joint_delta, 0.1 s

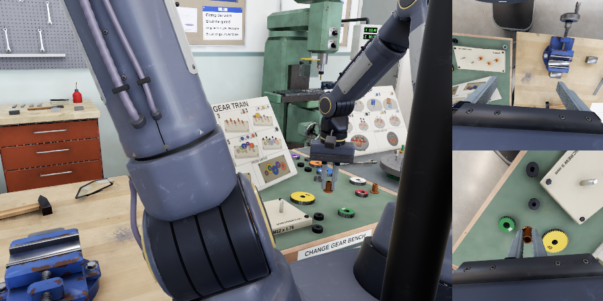R joints 7 30 -10 104 -22 44 43, 442 -325 85, 0 -1 -100, 68 74 -1, 15. L joints -21 9 1 78 -19 100 20, 402 193 418, 0 0 -100, 0 100 0, 110. Torso joints 577. Base. Camera -228 328 449, 86 -43 -29, -45 -90 1

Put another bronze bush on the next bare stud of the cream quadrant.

R450517526499488511577485 L501499500502500498500500 T501 B500500500
